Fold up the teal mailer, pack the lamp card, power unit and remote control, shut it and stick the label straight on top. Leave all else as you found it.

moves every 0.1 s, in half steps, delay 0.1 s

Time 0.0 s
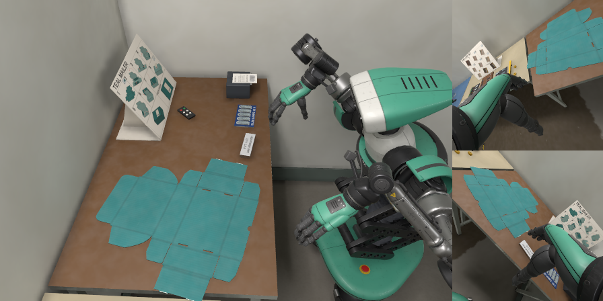C545 R549700488500600499402500480096t515488623i521606624m504606625r487607622l472604602e575682574 L556703378500600500598500521096t515512623i521394624m504394625r487393622l472396602e639705350

hold
Lm500502500
Li498500500m500519499r500511501l500502501
Li496500500m500544485r500542494l502524507
Li495500500m501555462r502564467l506554496
Lm502542456r503552448l507562468
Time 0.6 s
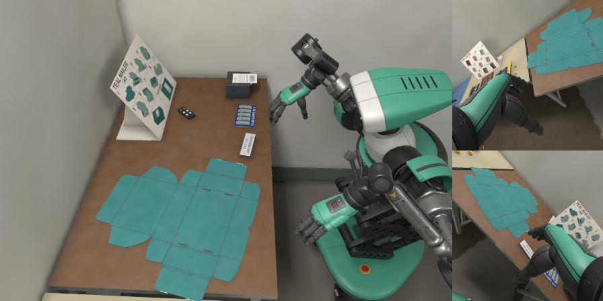C545 R549700488500600499402500480096t515488623i521606624m504606625r487607622l472604602e575682574 L556703378500600500598500521081t515512623i517394624m504438610r488436614l474422609e639705350

Li498500500m502518468r502523455l504538454
Lr501503476l502512463
Lm501501494l500499483
Lm500500496r500500497
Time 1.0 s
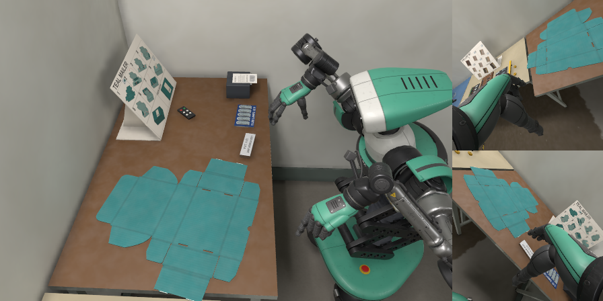C545 R549700488500600499402500480096t515488623i521606624m504606625r487607622l472604602e575682574 L556703378500600500598500521072t515512623i516395624m506456578r490460568l479461562e639705350

Rm500498500 Lr500500498
Ri498500500m500481499r500489501l500498501 Lm500500498
Ri496500500m500456485r500458494l502476507
Ri495500500m502444462r502436467l506446496
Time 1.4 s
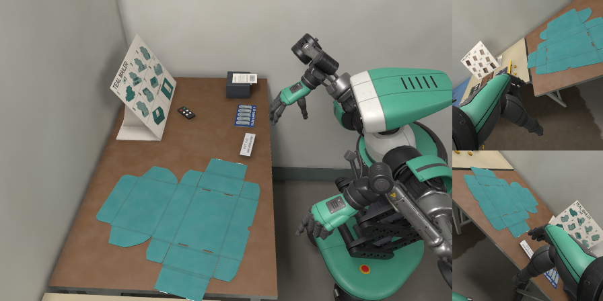C545 R549700488500600499402500480092t515488623i519606624m504585623r487591622l472598605e575682574 L556703378500600500598500521072t515512623i516394624m506456574r490460566l478461560e639705350

Rm502458456r503448447l507439468
Ri498500500m502482468r502476456l504462454
Rl502488463
Rm500499494l500500483
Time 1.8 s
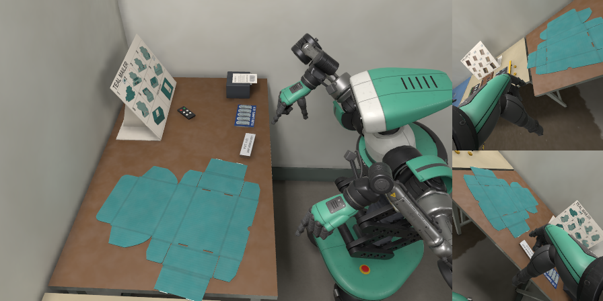C545 R549700488500600499402499480071t515488623i516605624m506544579r490539571l478539565e575682574 L556703378500600500598500521072t515512623i516394624m506456574r490460566l478461560e639705350

Rm500500496r500501495l501500495
R501496501r500501496 L501496501
R503486500l500500499e493498496 L503486500e499492501
R504474502499500501500l500500499e489492494 L504474502e499482501
